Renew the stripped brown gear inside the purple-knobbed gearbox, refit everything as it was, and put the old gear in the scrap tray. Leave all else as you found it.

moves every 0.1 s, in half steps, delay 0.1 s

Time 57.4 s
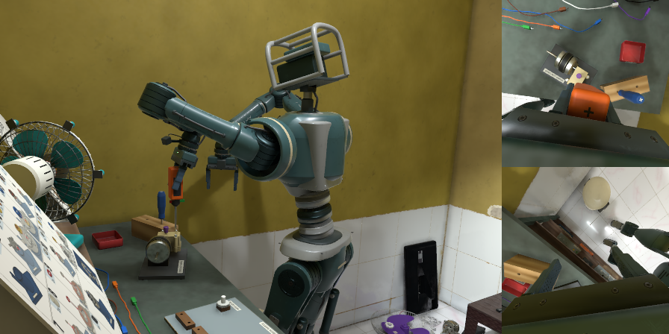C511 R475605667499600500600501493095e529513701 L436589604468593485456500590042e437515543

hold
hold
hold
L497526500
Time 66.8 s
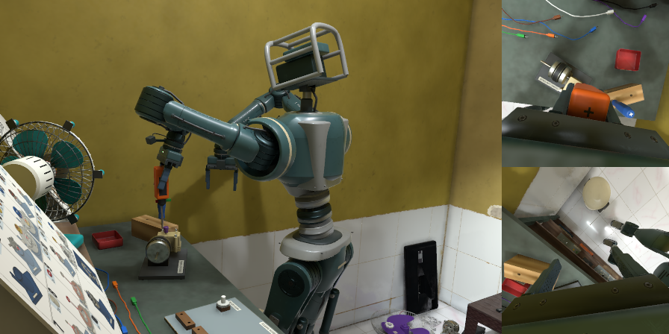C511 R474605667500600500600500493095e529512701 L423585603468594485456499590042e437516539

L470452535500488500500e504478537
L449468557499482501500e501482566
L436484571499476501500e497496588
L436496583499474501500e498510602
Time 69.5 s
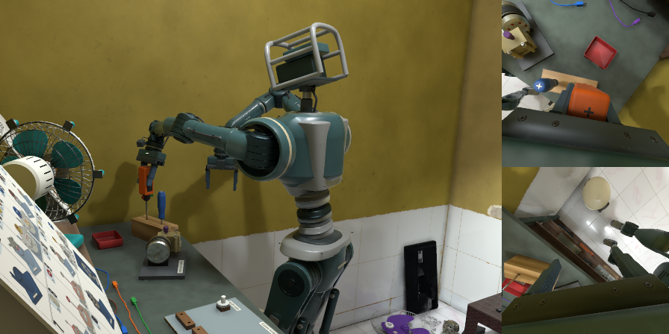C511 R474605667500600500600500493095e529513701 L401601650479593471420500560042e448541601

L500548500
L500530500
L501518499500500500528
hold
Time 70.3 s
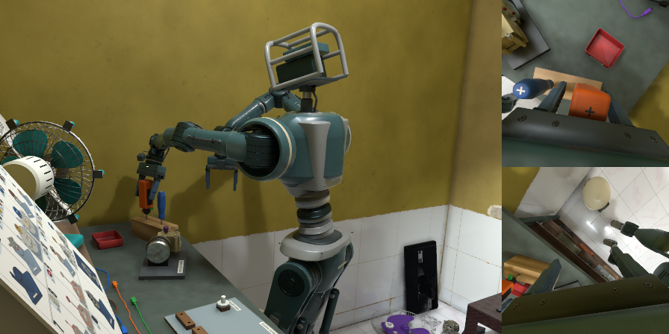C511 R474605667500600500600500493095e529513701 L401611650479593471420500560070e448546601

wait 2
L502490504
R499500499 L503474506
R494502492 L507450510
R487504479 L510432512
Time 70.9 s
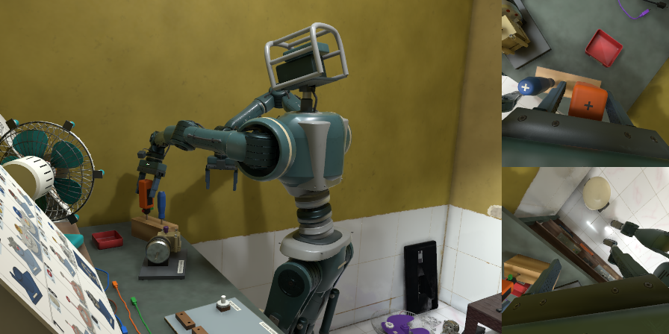C511 R473605666500600500600500493095e529513701 L402603652479593471420500560070e449543602

R473506458 L509426514500504500500
R461510439 L504428507500508500460
R448512421 L496442493501514499460
R441514411e431520433 L484458479501522496460
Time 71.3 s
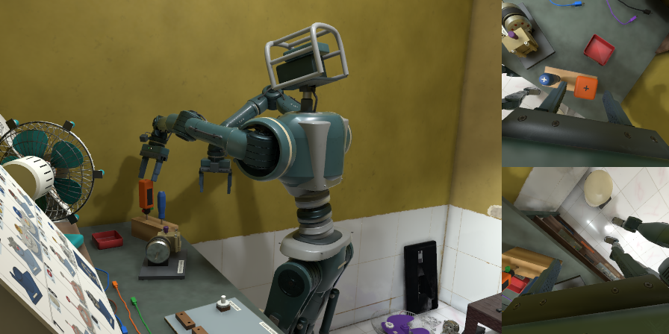C511 R466607655500600500600500493095e519515693 L403590652477594473423500564058e449534600

R436516407e433524426 L475472468503530494468
R439516410e440528424 L470482461504534493500
R440514409 L472486457504536493500
R441514411 L472488457503538494500
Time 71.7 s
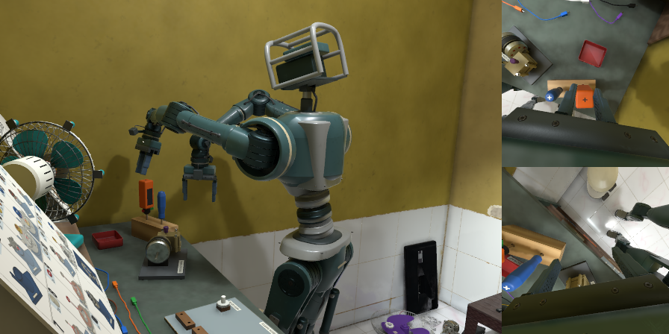C511 R452611635500600500600500493095e505522676 L397586645476595481441502581026e442528587

R448512421 L472490457503538494500
R457512438e470546447 L472490457501536493500
R472508457e481540468 L472492457501536493500
R482504475e491522480 L473494458503534494500e485490445
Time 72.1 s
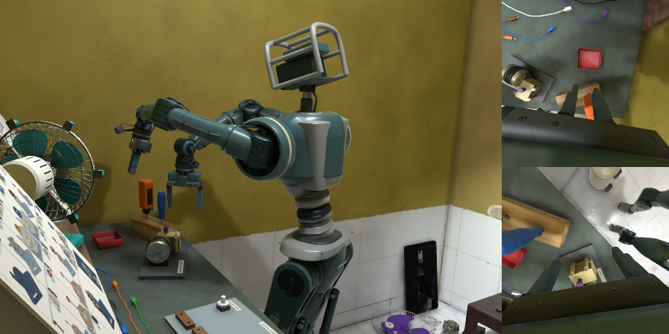C511 R443613621500600500600500493095e498531665 L390584634476597490469502595026e437526574

R491502489e495510490 L478494463503530494500
Re500500497 L482496469501526496500
L488498481501518496500
L493498488501510499500
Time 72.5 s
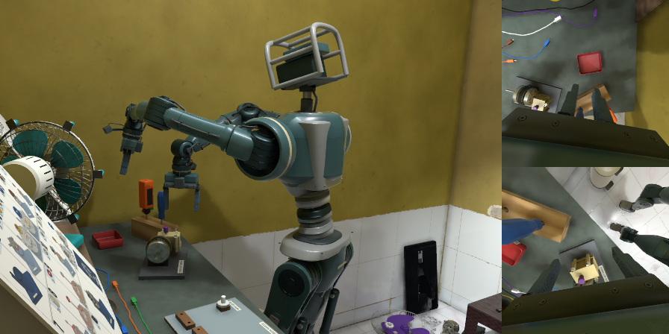C511 R442613620500600500600500493095e498532663 L387583629478598495485502599026e435525566

L497498494500504500500
L499500499
hold
hold
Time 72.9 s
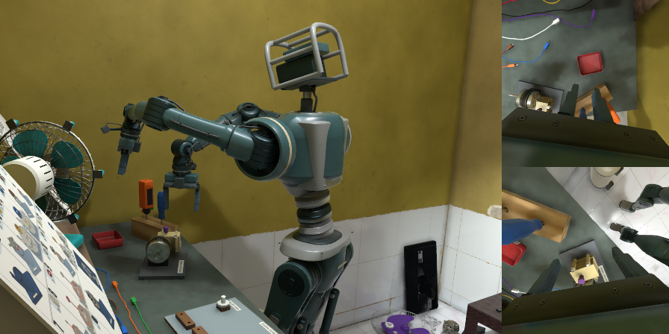C511 R442613620499600500600501493095e498531663 L386583628478597495486502599026e434525565

hold
hold
hold
R499500501
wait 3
B501501505
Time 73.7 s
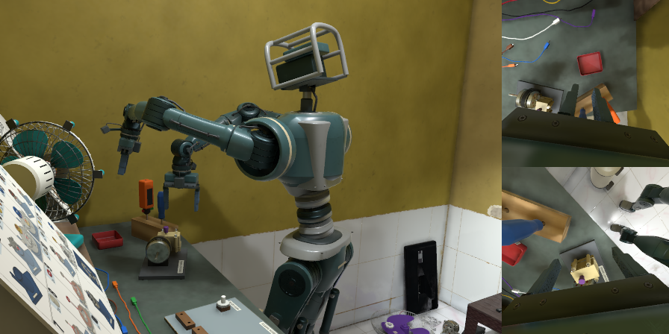C511 R442613620499600500600501493095e498532663 L386583628478597495486502599026e434525565

B503504519
R499500499 B505507537
B507509550
B507509553
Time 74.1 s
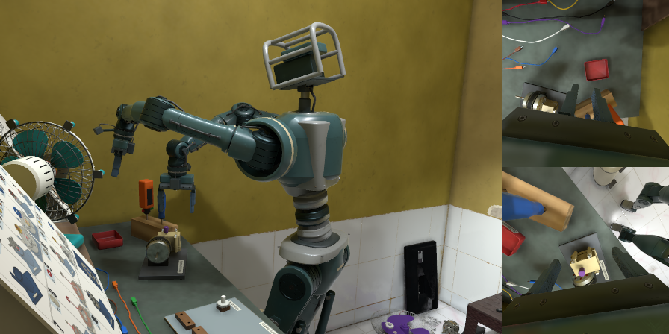C511 R437613609499600500600501503095e488532657 L381583612479597493477502597026e434525553

B506507544
L503498503 B503504526
hold
hold
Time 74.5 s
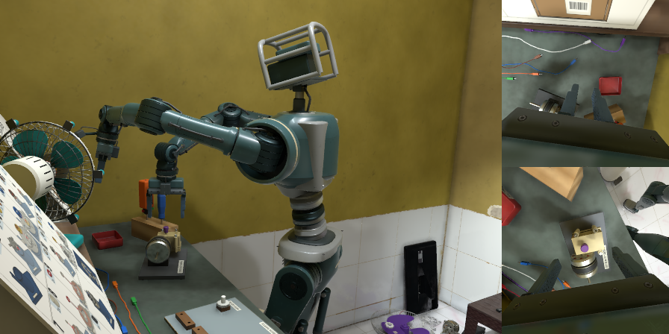C511 R433613598500600500599500511095e480532650 L377583596479597491468502595026e436525542

hold
hold
hold
hold
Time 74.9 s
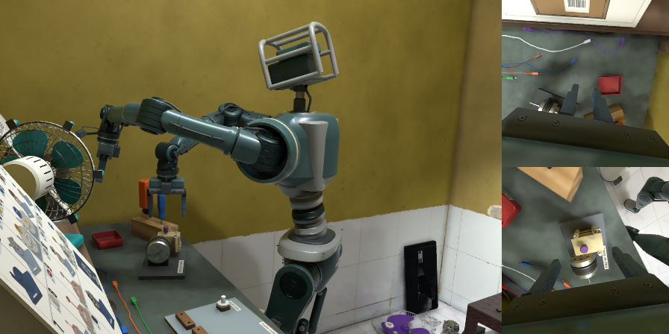C511 R433613598499600500599501511095e480532650 L377583597479597491469502595026e436525543

hold
R500506500
R500514500e497518506
R501524499e496528507
R501530501e494530503
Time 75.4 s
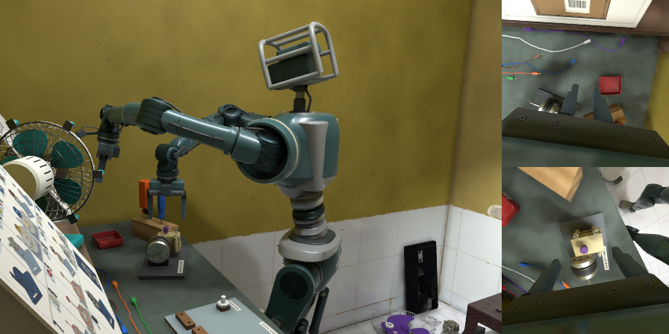C511 R434616598499600500599501511095e480535651 L377583597479597491469502595026e436525543

R500528500
R500522500
R500512500499498499500
hold
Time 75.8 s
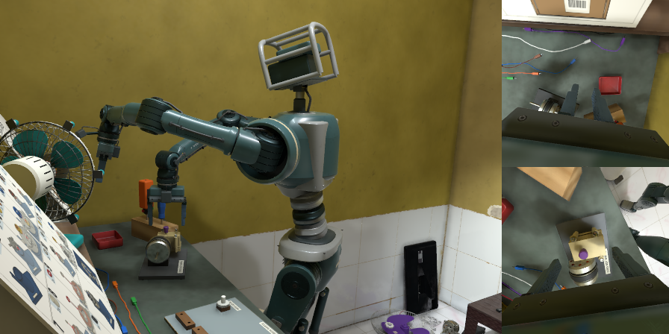C511 R434621598500600500599500512095e479538651 L377583597479597491469502595026e436525543

R500500500500500500500
hold
hold
hold
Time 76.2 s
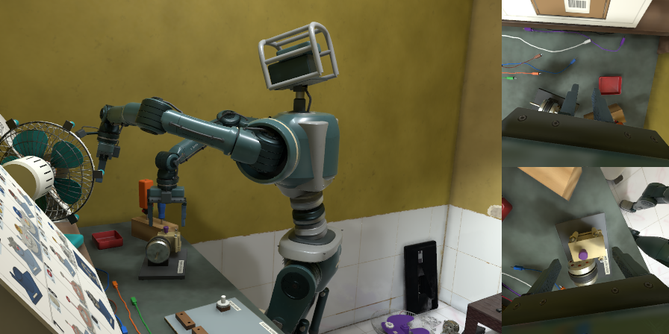C511 R434621598500600500599500512095e479538651 L377583597479597491469502595026e436525543

hold
hold
hold
R501500499
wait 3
R501506501
R503514503
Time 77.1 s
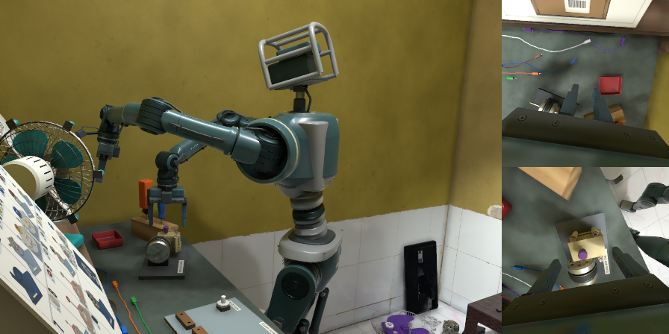C511 R434621598500600500599500512095e479539651 L377583597479597491469502595026e436525543

R506530503e499520504
R507540504e496540507
R506546503
R501544501
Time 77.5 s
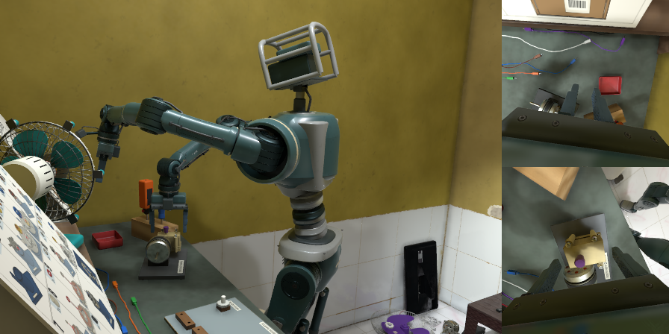C511 R435629599500600500599500512095e479545652 L377583597479597491469502595026e436525543

R501534499
R501522499
R500512500
hold
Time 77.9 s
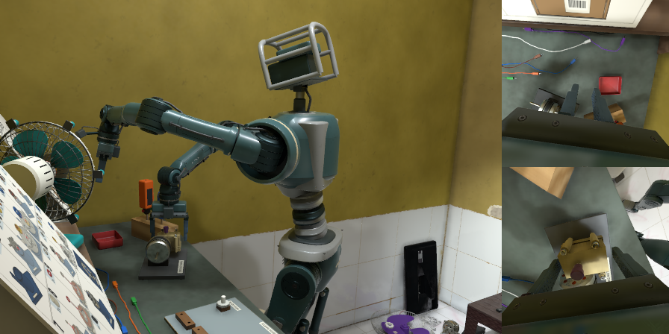C511 R435634599500600500599500512095e479548651 L377583597479597491469502595026e436525543

hold
R500498500500500500460
R500498500500500500460
R500500500500500500460
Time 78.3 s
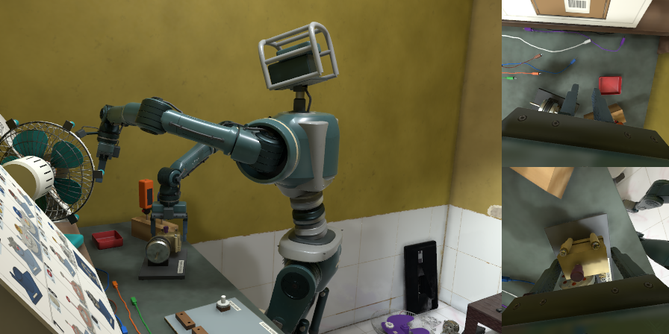C511 R435634599500600500599500512082e479548651 L377583597479597491469502595026e436525543

R500500500500500500460
R501500501500500500460
R501500501500500500490
R501500501501500499490
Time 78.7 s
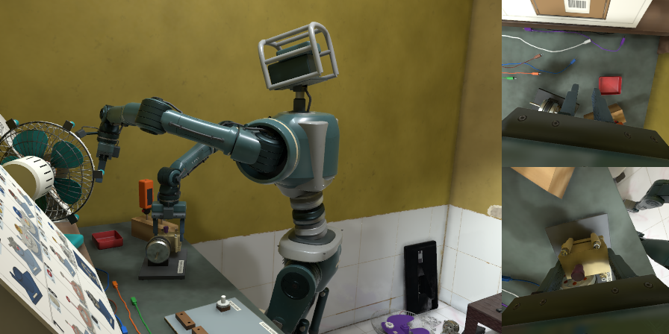C511 R435634599500600500599501512073e479548651 L377583597479597491469502595026e436525543

R501502501501500499490
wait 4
R503498500
R503496500
R503488500
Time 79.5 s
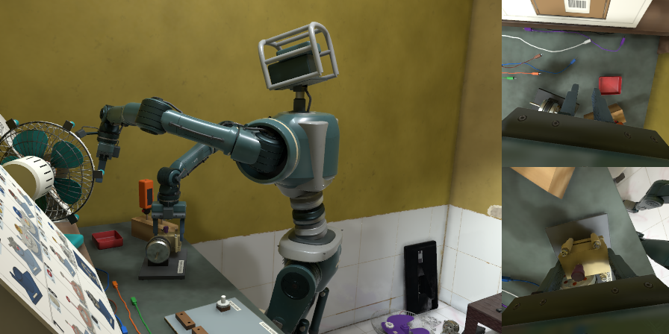C511 R435634599500600500599500512073e479548651 L377583597479597491469502595026e436525543

R503478500
R503460500
R501444501 L503500500
R504434501500502500500 L510506501
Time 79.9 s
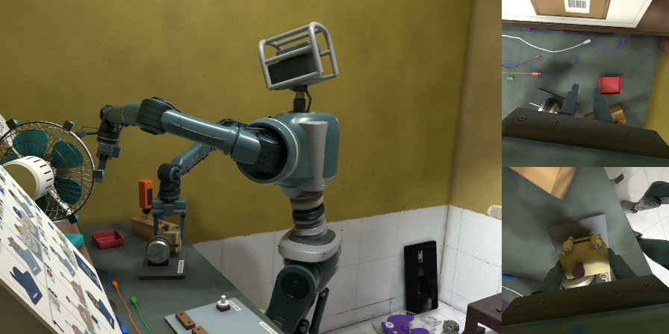C511 R435626599500600500599500512073e479543653 L378583597479597491469502595026e436525543

R514436505500504500500 L521512501500502500500
R539452514500508500500 L540522502501506499500
R564470525499512499500 L558532502501508499500
R585486533499516499500 L577544503501510499500
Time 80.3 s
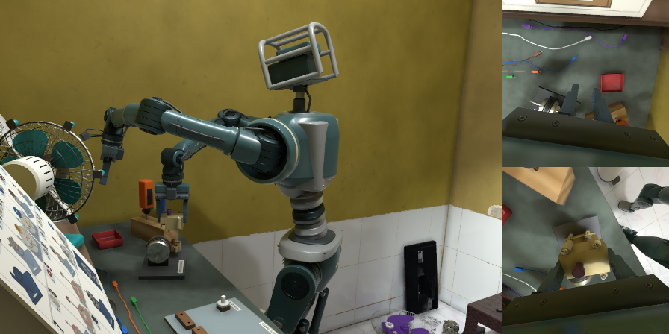C511 R443616602500600500600500506073e481534660 L385587597479598492472502596026e436525538

R597496539500520500500 L588552503500512497500
R603502539500522500500e526454552 L593554503501512496500
R603502536500520500500 L595554504503512497500
R606502536500520497500 L595554504503512497500e501504484
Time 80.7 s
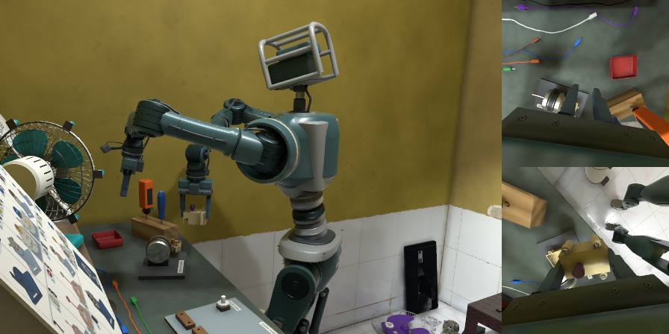C511 R462615609499600500600501493073e487524672 L402597598480598495479501598026e436526531

R607504535500522497500 L595554504500512497500
R603504533501522499500 L592552504500512497500
R600504534501520499500 L593554503501512496500
R589502528500518500500 L585554503503510497500
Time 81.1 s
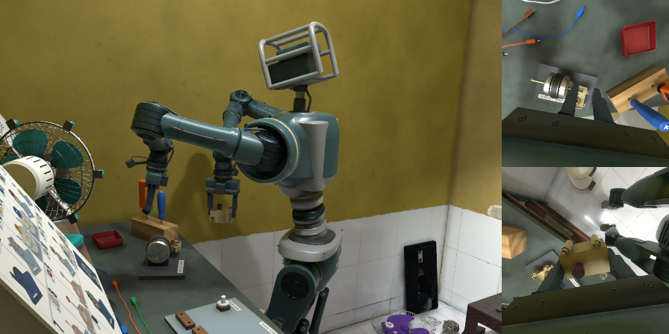C511 R487616617500600500597500476073e491518678 L424610598481598497489501599026e436528530

R571500523500514500500 L574556503501510499500
R551500515499510499500 L557556504500508497500
R530502509500506497500 L540554502
R514502505 L521542501501502499500
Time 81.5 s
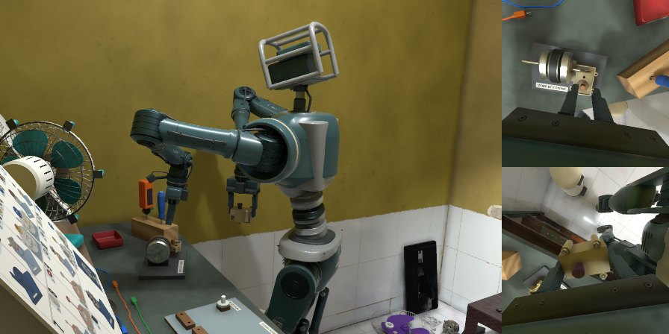C511 R498616620500600500595500468073e493517681 L437622599482598499495500600026e434534534

L508526500
L501512499
hold
hold
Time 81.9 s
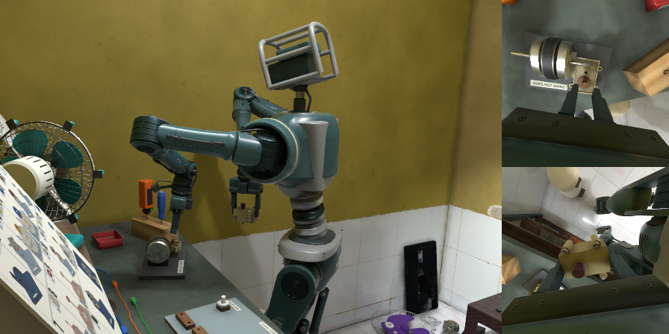C511 R499616621500600500595500468073e493517681 L438626599483598499495500600026e434536534

hold
hold
L497506500
L496514499
L493524499e499508510
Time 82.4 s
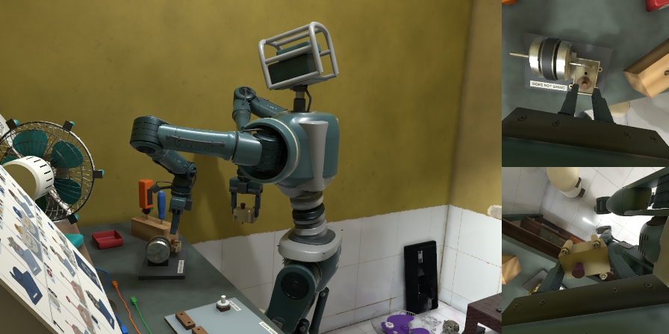C511 R499616621500600500595500468073e493517681 L437628599483598499495500600026e434537535

Re501492496 L493532499
L494534500
L497530500
L500522500
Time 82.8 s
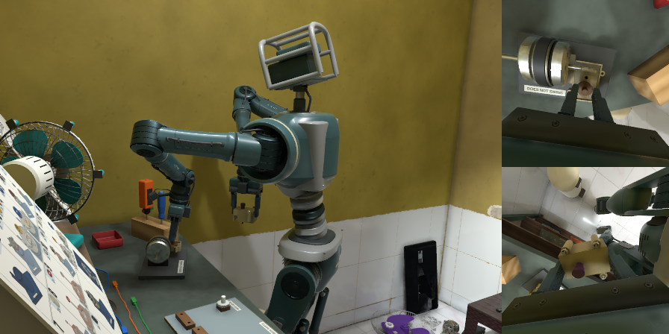C511 R499616621500600500595500468073e494516680 L436634599483598499495500600026e433540537

L500514500
hold
hold
L500500500500500500496
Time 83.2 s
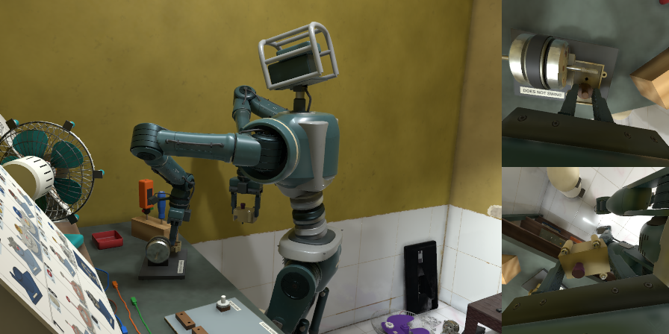C511 R499616621500600500595500468073e494516680 L436636599483598499495500600026e433541537

hold
L500500500500500500496
hold
L500500500500500500496
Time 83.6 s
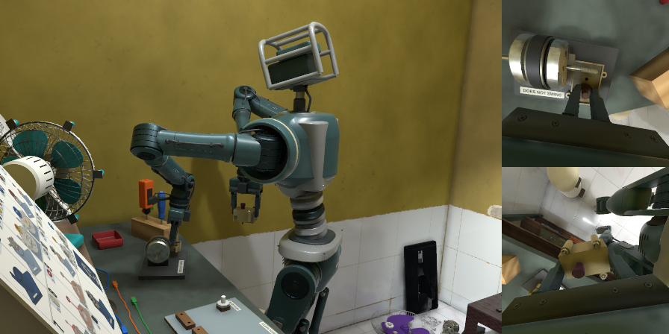C511 R499616621500600500595500468073e494516680 L436636599483598499495500600018e433541537

hold
L500500500500500500496
hold
L500500500500500500497
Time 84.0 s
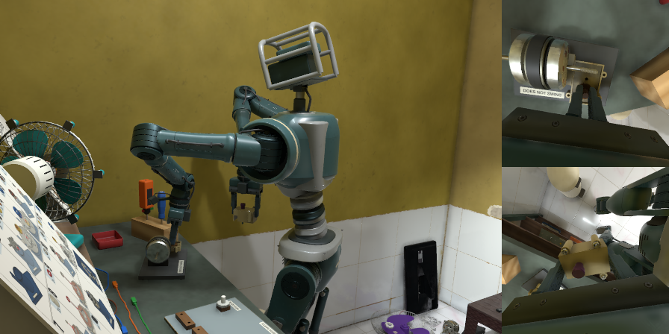C511 R499616621500600500595500468073e494516680 L436636599483598499495500600011e433541537

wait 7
L500494500
L500484500
L499462499
L496444502500502500500
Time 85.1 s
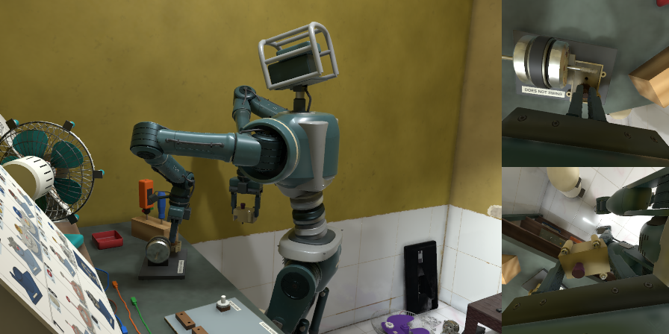C511 R499616621500600500595500468073e494516680 L436630599483598500495500600011e433539536

L479438508502506504500
L461444513502512507500
L437462523503520511500
L417480530505526515500
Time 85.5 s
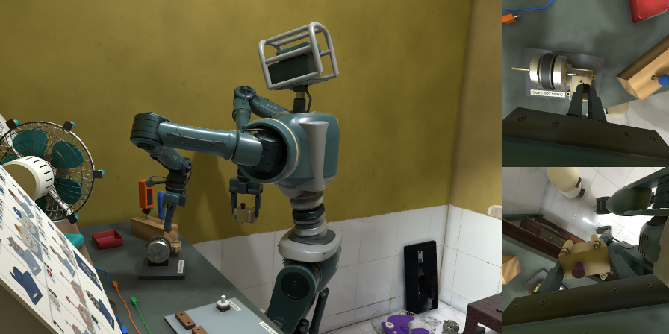C511 R499616621500600500595500468073e494516680 L428620601478598503504498600011e434533533

L406494536506530520500e499498510
L402502537506530520500e498504517
L404508541505530521500
L404514544508532521500
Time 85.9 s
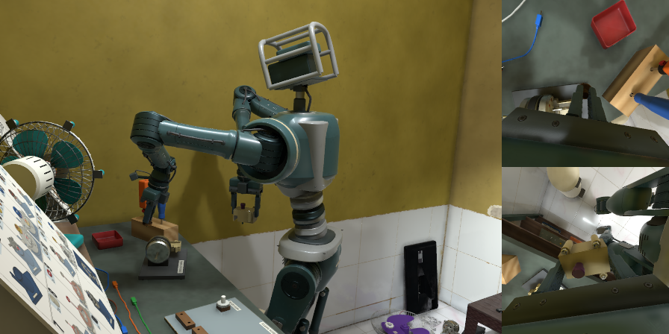C511 R499616621500600500595500468073e494516680 L406621611465593514529497596011e434534536

R500498500 L407520547508532521500
L408522545508532521500
L412526547506530520500
L418528544505528518500
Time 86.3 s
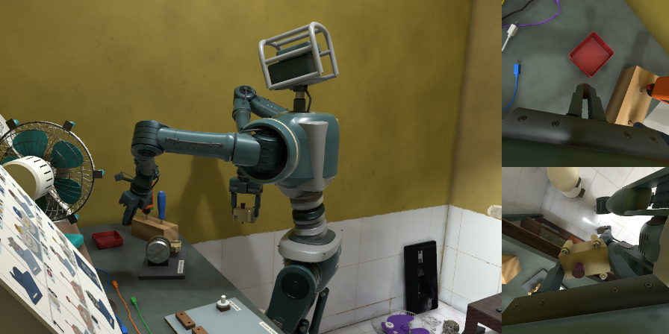C511 R499616621500600500595500468073e494516680 L388625619458587525548498588011e433542542

L435532537505524515500
L450536527505518513500
L471530517504512507500
L486522509503506503500
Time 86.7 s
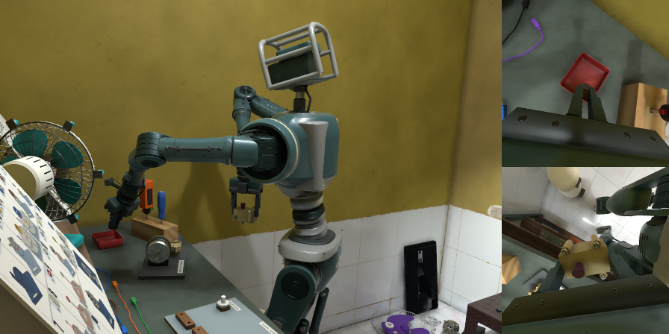C511 R499616621500600500595500468073e494516680 L377631625455583534560500580011e433550548

L494512503
L499504501501500501500
hold
hold
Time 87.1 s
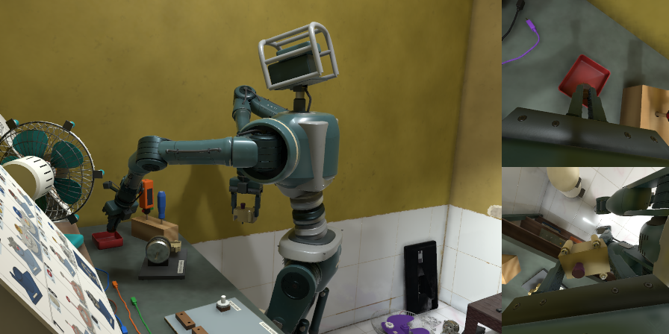C511 R499616621500600500595500468073e494516680 L376633626454582535561500579011e433551549

hold
L496506504
L490512507
L482522513
L474528519
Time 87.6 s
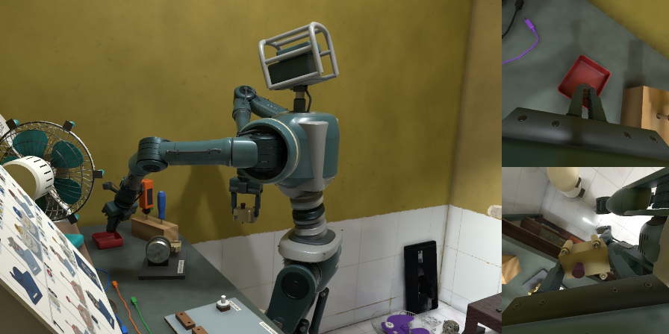C511 R499616621500600500595500468073e494516680 L374635627455582535561500579011e434554552

L471534522
L470534521
L478530515
L488526507
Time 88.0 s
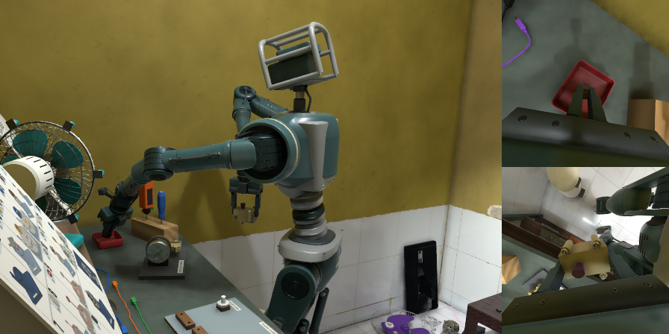C511 R499616621500600500595500468073e494516680 L369642631455582535561499579011e437563560

L494518503
L499510501499500501515
L500504500
L500504500
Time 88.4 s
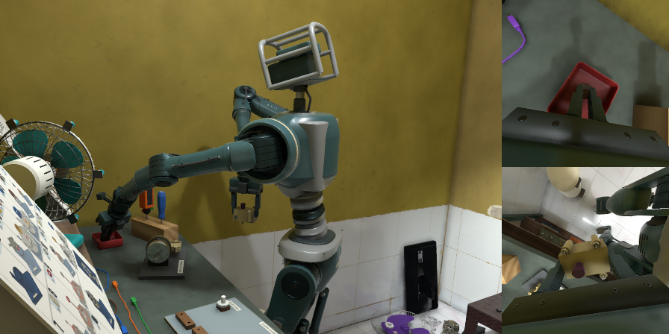C511 R499616621500600500595500468073e494516680 L368645632454582535561500579024e438566563

hold
hold
hold
L503490497
L507478496
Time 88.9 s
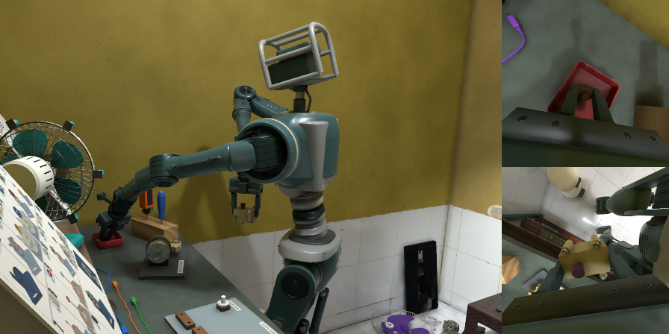C511 R499616621500600500595500468073e494516680 L368645632454582535561500579026e438565562

L512460487
L522448479500498497500
L534444464498496496500e480430445
L546450448496496493500e486424433
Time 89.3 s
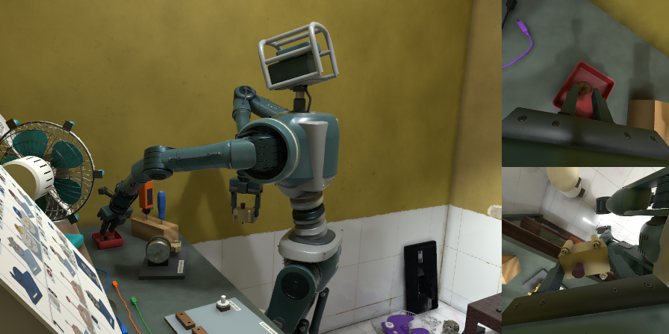C511 R499616621500600500595500468073e494516680 L372636628455582534560500580026e434553553

L557460433495496490500
L563466424494494489500
L567470420494492489500e505466406
L568468419493492488500e510480408
